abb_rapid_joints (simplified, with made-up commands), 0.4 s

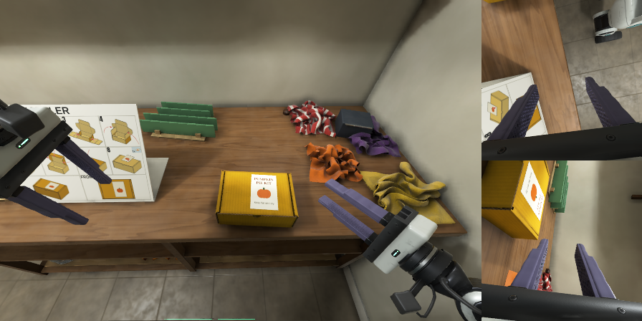R joints -66 70 16 140 -95 -18 57, 374 -207 161, 82 55 -17, 21 -1 98, 44. L joints 118 79 -102 130 106 -92 -42, 331 295 216, 3 -11 -99, -100 5 -3, 77. Torso joints 379. Base. Head 0 49. Camera 148 0 535, 66 0 -75, 0 -100 0
T_ROB_R: MoveAbsJ [-65.8,69.9,15.5,140.3,-94.6,-17.6,57.2], v10, fine, tool0;
T_ROB_R: g_MoveTo 44.2;
T_ROB_L: MoveAbsJ [117.8,78.8,-102.4,129.6,106.1,-92.2,-41.8], v10, fine, tool0;
T_ROB_L: g_MoveTo 76.6;
Set_torso [378.9];
Set_base [0.0,0.0,0.0];
Set_head [0.1,48.7];

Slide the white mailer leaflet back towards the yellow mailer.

T_ROB_R: MoveAbsJ [-65.6,69.8,15.4,140.4,-94.3,-17.6,56.7], v40, fine, tool0;
T_ROB_L: MoveAbsJ [117.7,78.6,-102.5,129.5,106.0,-92.3,-41.7], v40, fine, tool0;
Set_base [0.0,0.0,1.7];
Set_head [0.2,48.7];
